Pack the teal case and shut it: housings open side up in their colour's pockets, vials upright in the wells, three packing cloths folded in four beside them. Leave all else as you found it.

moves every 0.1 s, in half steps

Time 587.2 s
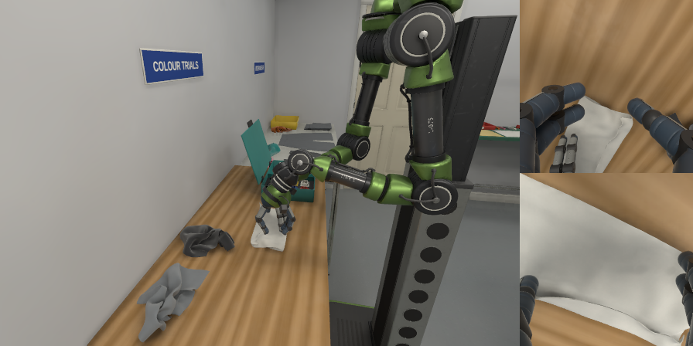C523 R515652486500600500533500406126t500425645i512574646m488575646e596584513 L511626429500600500401500487040t500529645i512472647m488472647e610582407

R487500494500548500500
R490500495500548500500
R490498495500548500500
R487502494500548500500
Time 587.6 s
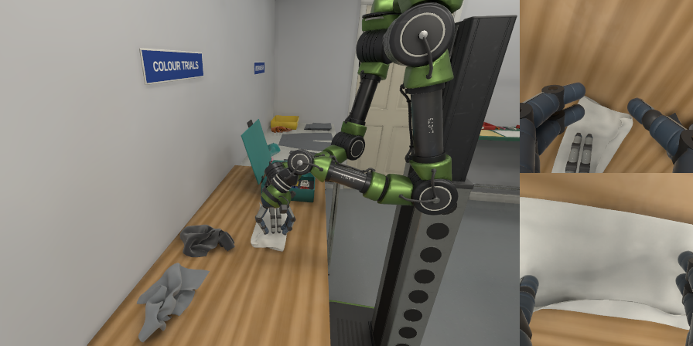C523 R513652485500600500504500400126t500425645i512574646m488575646e589582510 L511626429500600500401500487040t500529645i512472647m488472647e610582407

R487508494500546500500
R490524495500536500500
R495536497500524500500
R500532500
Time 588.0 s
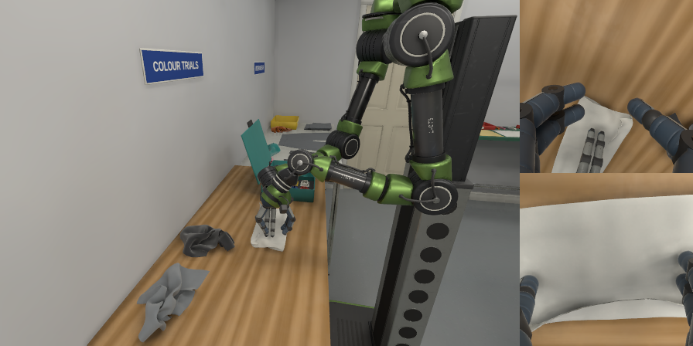C523 R511657484500600500484500401126t500425645i512574646m488575646e582580507 L511626429500600500401500487040t500529645i512472647m488472647e610582407

hold
hold
Rm500499500
R503502501499500498500t500501500
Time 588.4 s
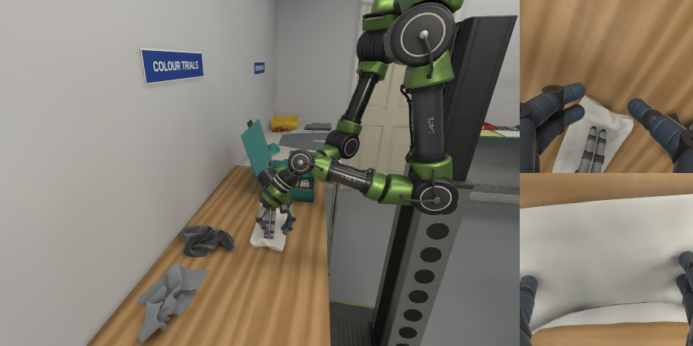C523 R511657484499600500483500401126t500424645i512574646m488575646e581579506 L511626429500600500401500487040t500529645i512472647m488472647e610582407

hold
hold
R504502501500494500500
R507502502500488500500t500502501m500498501
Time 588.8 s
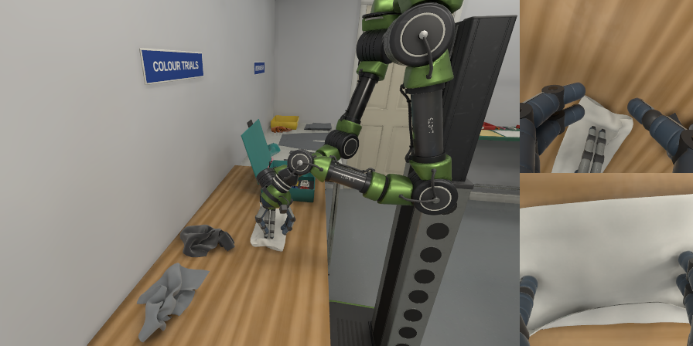C523 R511658484500600500484500401126t500424645i512574646m488575646e581579506 L511626429500600500401500487040t500529645i512472647m488472647e610582407

R509502503500478500500
R512502505500472500500
R514504506500466500500i500499501
R514504506501466502500
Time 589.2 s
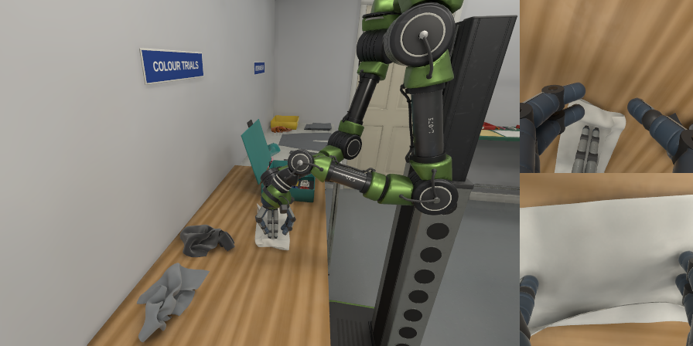C523 R512657484500600500497500400126t500425645i512575646m488574646e584580507 L511626429500600500401500487040t500529645i512472647m488472647e610582407

R515504508500464500500
R515504508500464500500i500498501
R515504508500464500500
R514504506500464500500
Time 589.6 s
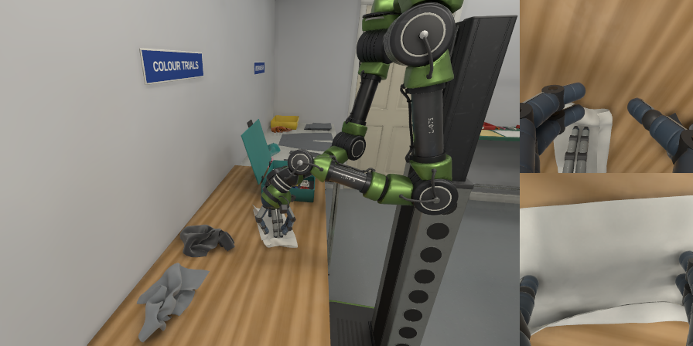C523 R514657485500600500517500401126t500425645i512575647m488574646e590582510 L511626429500600500401500487040t500529645i512472647m488472647e610582407

R513504506500468500500i500497501m500498501
R512504505500476500500
R508504504500484500500t500502501
hold
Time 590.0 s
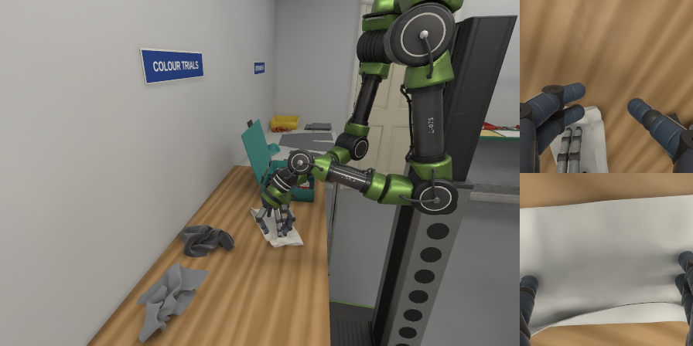C523 R515657486500600500532500405126t500425645i512574647m488574647e593583512 L511626429500600500401500487040t500529645i512472647m488472647e610582407

hold
hold
R505504503500492500500
R508504504500484500500i500498500
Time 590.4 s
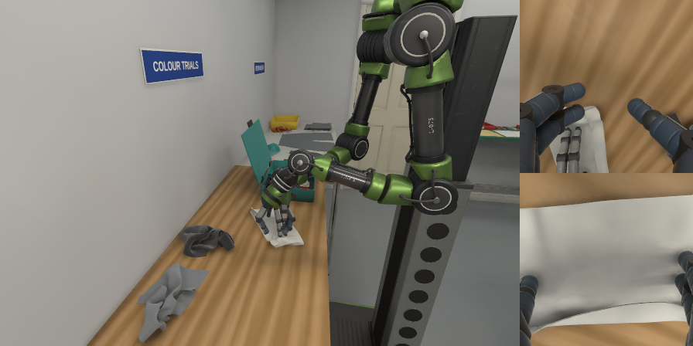C523 R515657486500600500534500406126t500425645i512574647m488574647e594583512 L511626429500600500401500487040t500529645i512472647m488472647e610582407

R512504505500474500500
R514504506500466500500
R517504507500462500500
R515504508500460500500
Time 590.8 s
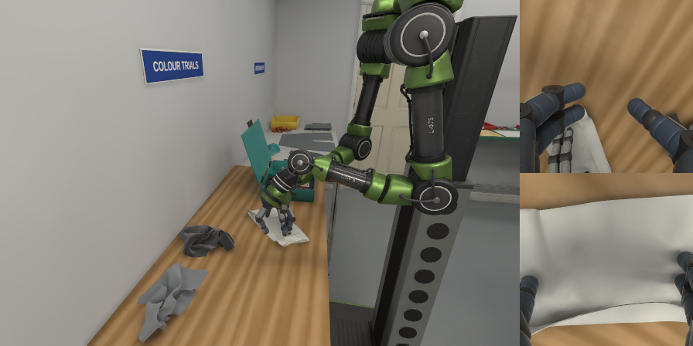C523 R517657487500600500550500414126t500425645i512573646m488574647e598584514 L511626429500600500401500487040t500529645i512472647m488472647e610582407

R515504508500460500500m500499500
R515504508500458500500
R517504507500458500500
R517504507500458500500i500500501
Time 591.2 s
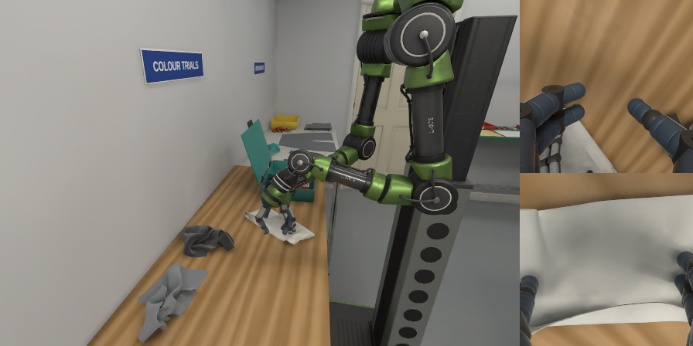C523 R519657487500600500567500426126t500425645i512573646m488573647e603585517 L511626429500600500401500487040t500529645i512472647m488472647e610582407

R517504507500460500500m500500501
R515504508500460500500
R515504508500460500500
R515504508500458500500
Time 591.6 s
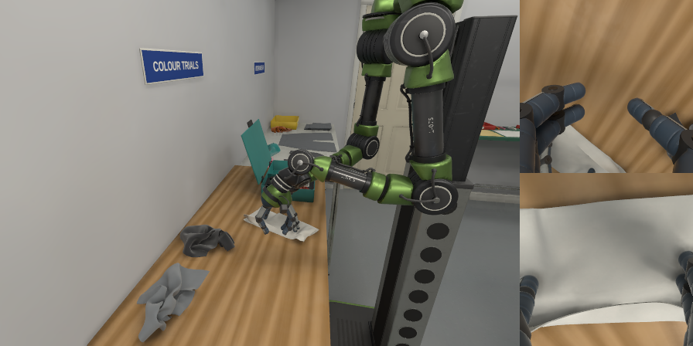C523 R521657489500600500583500445126t500425645i512575647m488575647e608585521 L511626429500600500401500487040t500529645i512472647m488472647e610582407

R517504507500458500500
R517504507501458502500m500498500
R517504507501460502500
R515504508501460502500
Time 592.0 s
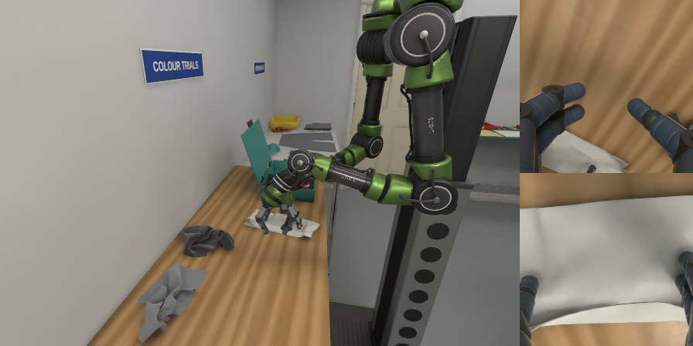C523 R523657489500600500593500463126t500425645i512574647m488574647e613585523 L511626429500600500401500487040t500529645i512472647m488472647e610582407

R513504506500466500500t500502501i500498500
R510504505500472500500
hold
hold
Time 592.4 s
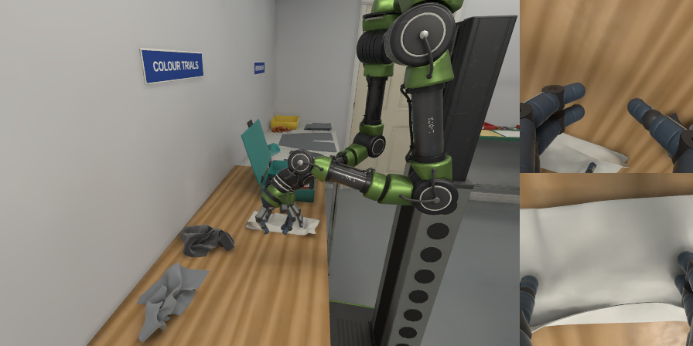C523 R524657490500600500598500479126t500424645i512573646m488573647e616585525 L511626429500600500401500487040t500529645i512472647m488472647e610582407

hold
hold
R505492503
R505478503
R503468503t500503501i500500501m500501500
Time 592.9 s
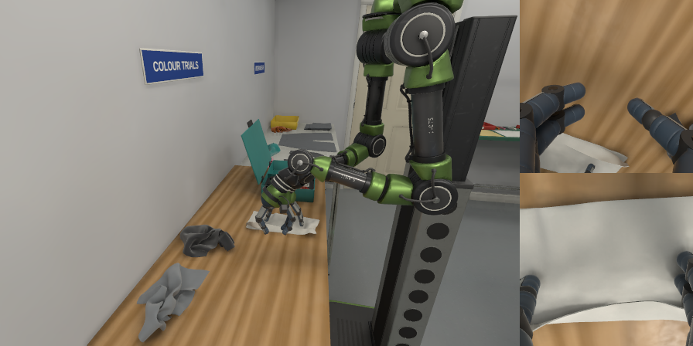C523 R524656490500600500598500480126t500426646i512573647m488573647e617585525 L511626429500600500401500487040t500529645i512472647m488472647e610582407

R503464501t500500499i500501500
R502474499t500499499
R502486499t500498499
hold
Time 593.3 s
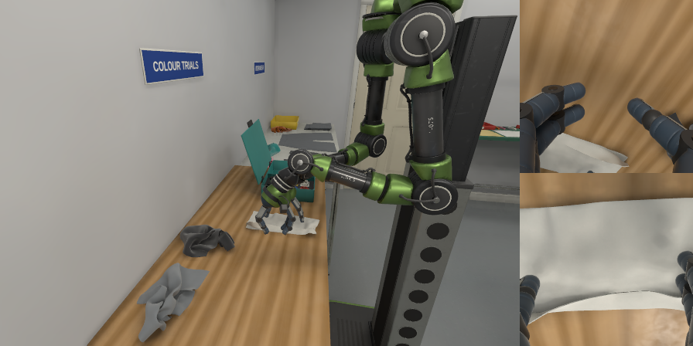C523 R525652490500600500598500480126t500426645i512574647m488575647e618585526 L511626429500600500401500487040t500529645i512472647m488472647e610582407

Rt500499500
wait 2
R503496503t500509500i500492500m500491500 L504502507500502500500t500498500i500502500m500501500
R504494505t500512500i500488500m500488500 L505504517500504500500t500494499i500505499m500504499
R504492511498502501500t500512500i500489500m500489500 L507508529502508499500t500498500i500502500m500502500
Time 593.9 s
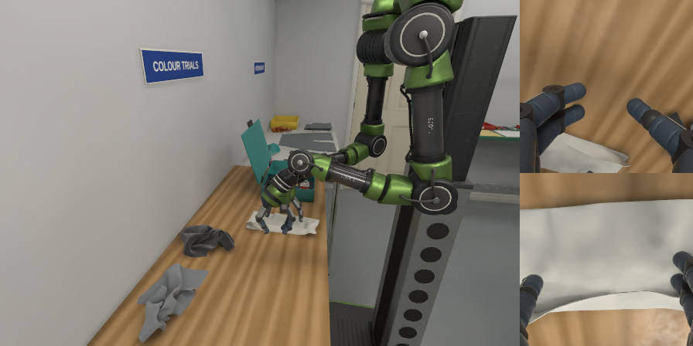C523 R525651491500600500598500480118t500432646i512567647m488567647e618585526 L511626430500600500401500488037t500527645i512473647m488473646e610582406

R504490513t500511499i500490499m500490499 L510510539502510499500t500494498i500505499m500505499
R505488515t500511500i500489500m500489500 L510512545502510499500t500502500i500499500m500500501
R505486515498500501500t500511500i500489500m500489500 L511514549502510499500
R505486515498500501500t500512500i500488500m500488500 L511514549503512501500t500503501
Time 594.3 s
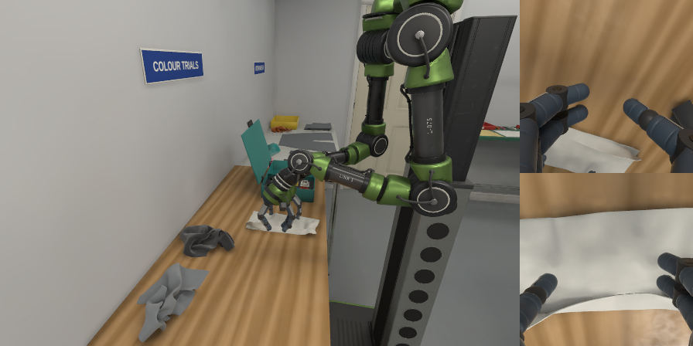C523 R525650493500600499598500479095t500444645i512556647m488556647e620585526 L512628436500600500400500493032t500525644i512476646m488475646e609582404

R503486516t500512500i500489500m500489500 L511514549504512501500m500499500
R505488515498500501500t500512500i500489500m500489500 L513512546504512499500
R505488515t500512500i500488500m500488500 L511512547504510499500
R505488515498502501500t500512500i500488500m500488500 L511512547502512499500
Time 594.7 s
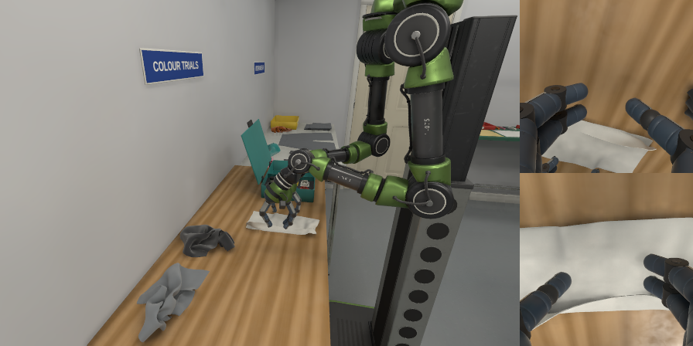C523 R526647496500600498598500479065t500459646i512541647m488542647e622584527 L514631446501600502400501501036t500527645i512474646m488474647e607582402

R503486516498502501500t500512500i500488500m500488500 L511514547502512499500
R505488515t500510500i500488500m500488500 L511514547502512499500
R505486515498500501500t500506499i500495499m500495499 L511512547504510499500
R505488517498500501500t500503500i500497500m500497500 L513514546504510501500
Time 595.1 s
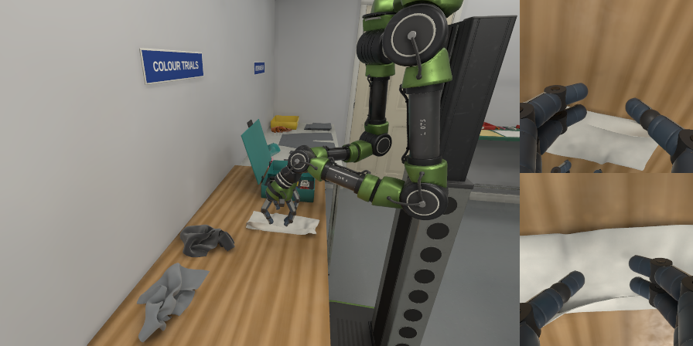C523 R526645498500600496598500478040t500471646i512528647m488529647e624584527 L516633454501600503400501508036t500527645i512474646m488474647e604583402

R505488515t500505499i500496499m500496499 L513512548504512501500
R504488513498502501500t500511497i500491498m500491498 L511514547503512501500
R503490510t500502500i500498500m500498500 L511516547502510499500
Rt500497501 L510518545502508499500
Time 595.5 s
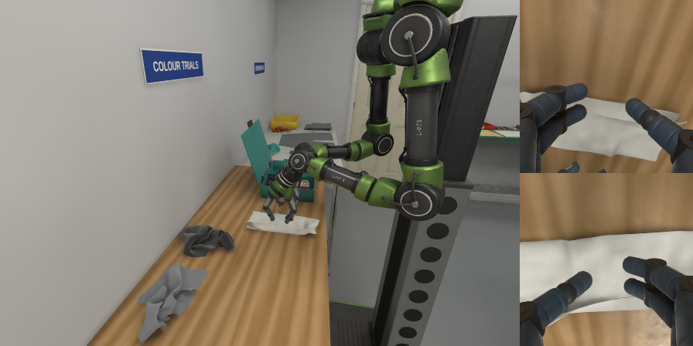C523 R527643501499600495597500478027t500479644i512523645m488523645e626584527 L517636462501600504401500514036t500527645i512474646m488474647e600583402

L512520544502508499500
L512520544500508500500
L512522544500508500500
L512522544
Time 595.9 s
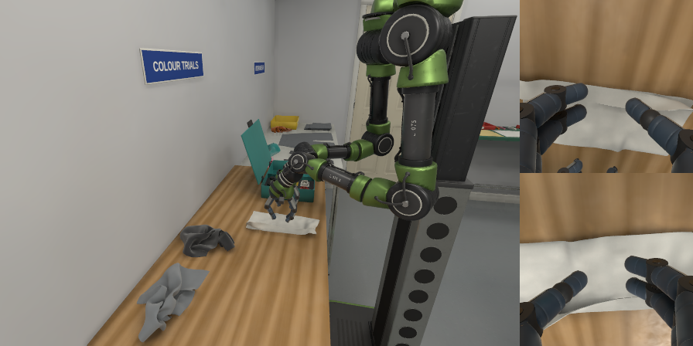C523 R527643501499600495597500478035t500473646i512525646m488526646e626584527 L519639470501600504402501519036t500527645i512474646m488474647e597584403

L511522543503506501500
L509518535
L509514527502504499500
L505508515500502500500
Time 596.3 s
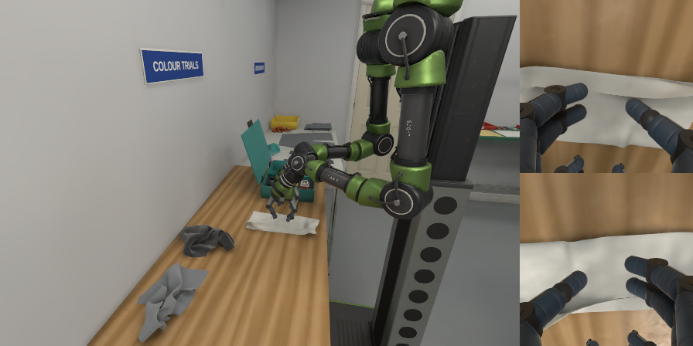C523 R527643501499600495597500478036t500473646i512526646m488526646e626584527 L521643476501600505402500521036t500527645i512474646m488474647e594584404

L502502508500502500500
hold
hold
R504506501 L503506501
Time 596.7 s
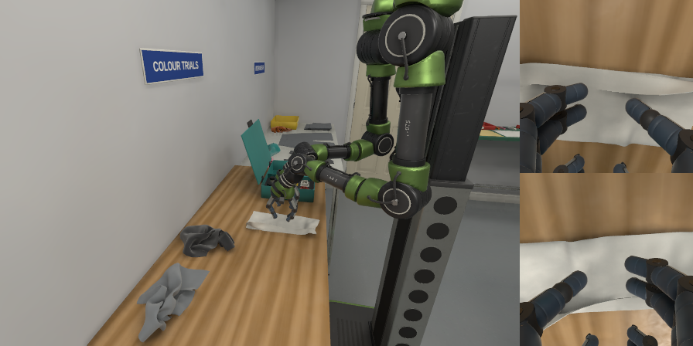C523 R527643501499600495597500478036t500473646i512526646m488526646e626584527 L521643477501600505403500522036t500527645i512474646m488474647e593584405

R505514503 L501514504
R506526505 L502526506
R506534505 L501532508
R505540503 L502538506
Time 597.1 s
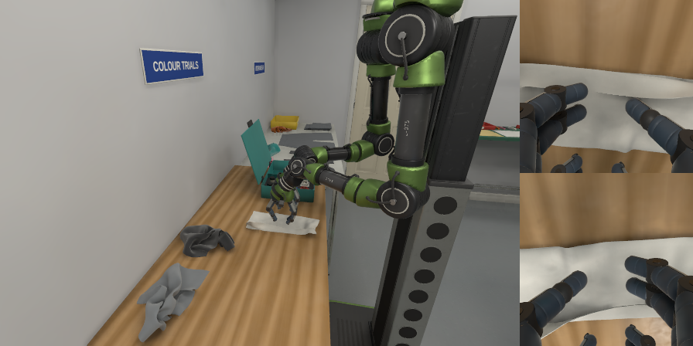C523 R527647501499600495597500478036t500473646i512526646m488526646e626584527 L521647478501600505403500522036t500527645i512474646m488474647e593585406

R505540503 L501540504
R503540501 L503542501
R502540499 L502540499
R502534499 L502534499
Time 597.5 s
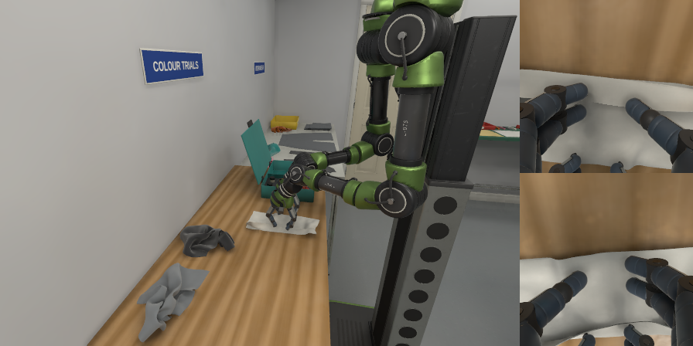C523 R527654502499600495597499478036t500473646i512526646m488526646e626584527 L521654479502600505403500522036t500527645i512474646m488474647e592585407

R502526499 L502526499
R502516499 L502516499
Li500500501
hold
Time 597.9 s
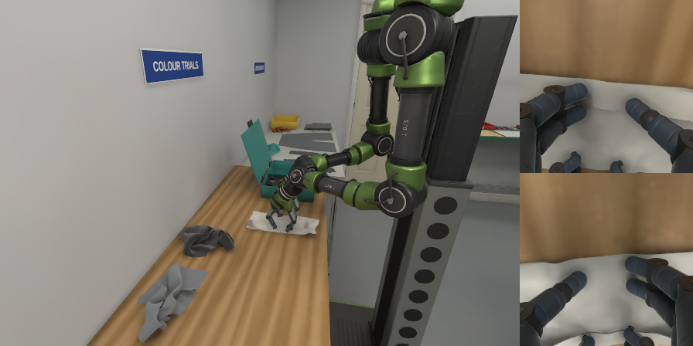C523 R528657502499600495597500478036t500473646i512525646m488526646e625584527 L521657479501600505403500522036t500527645i512474646m488474647e591585407

hold
Ri500501501
Rt500505500i500496501m500496500 Lt500496500i500503501m500505500
hold
Rt500505500m500496500 Lt500496500m500505500
R500504500t500505500i500495500m500495500 Lt500496500i500504501m500505500
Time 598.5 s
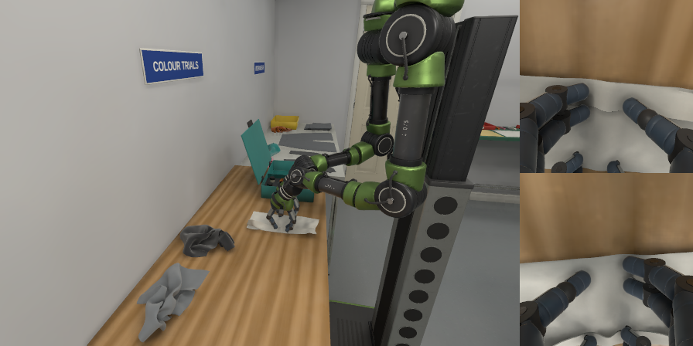C523 R528657502499600495597500478030t500476646i512523646m488523646e625584527 L521657479501600505403500522031t500524645i512476646m488477647e591585407

Rt500505500i500495500 Lt500496500m500505500
Rt500505500m500496500 Lt500496500i500504501m500505500
Rt500505500i500496500m500495500 Lt500496500i500504501m500505500
Rt500505500i500496500 Lt500496500m500505500
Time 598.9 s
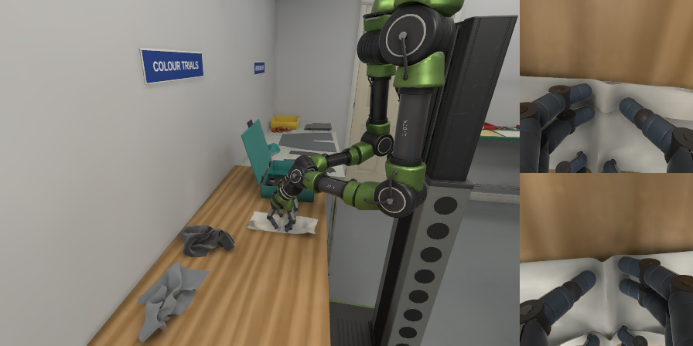C523 R527657502499600495597500478019t500482645i512519646m488518646e625584527 L521657479501600505403500522023t500521645i512478646m488483647e591585407

Rt500505500i500496500m500495500 Lt500495500i500499500m500505500
Rt500505500i500496500m500495500 Lm500506500
Rt500505500i500496501m500495500 Lt500495500m500506499
Rt500505500m500495500 Lt500495500m500506500
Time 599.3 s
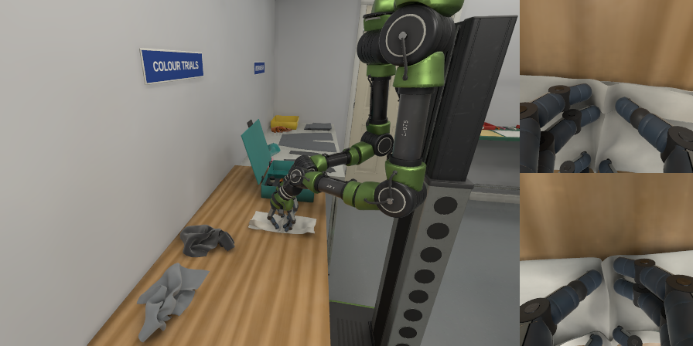C523 R527657502499600495597500478009t500488645i512515646m488513647e625584527 L521657479501600505403500522017t500517645i512478646m488488647e591585407

Rt500505500i500496500m500495500 Lt500495500i500498501m500506500
Rt500505500i500495500m500495500 Lt500495500m500505500
Rt500506500i500495500m500495500 Lt500501500m500506500
Rt500501500i500495500m500494500 Lt500501500m500507499
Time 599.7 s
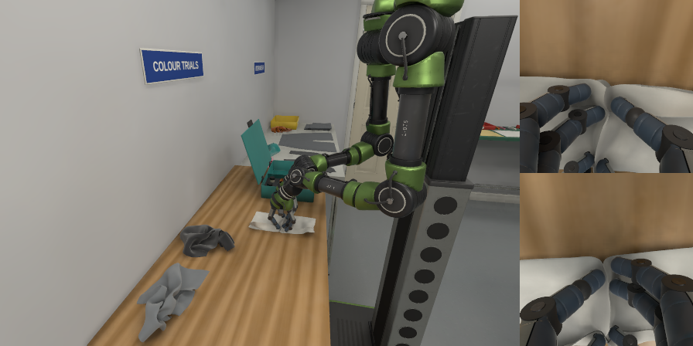C523 R527657502499600495597500478003t500490646i512513647m488509647e625584527 L521657479501600505403500522011t500513646i512477646m488492647e591585407

Rt500501499i500494500m500494500 Lm500507499
Ri500494499m500493499 Lt500495498i500501500m500505497
Rt500504499i500498499m500497499 Lt500487495i500507499m500509495
Rt500513495i500493497m500492496 Lt500480491i500513497m500515492
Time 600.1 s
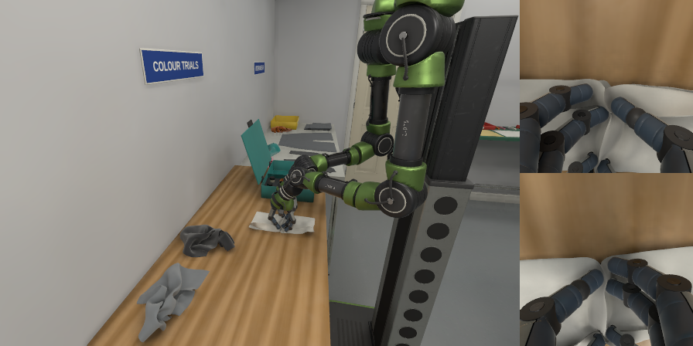C523 R527657502499600495597500478001t500489647i512510647m488505648e625584527 L521657479501600505403500522007t500512644i512480645m488496646e591585407

Rt500520490i500488494m500487493 Lt500481490i500513496m500515492
R503506501500500500500t500524487i500484493m500483491 Lm500516492
Ri500486493 Lt500483492i500508498m500517492
Rt500521488 Li500507498
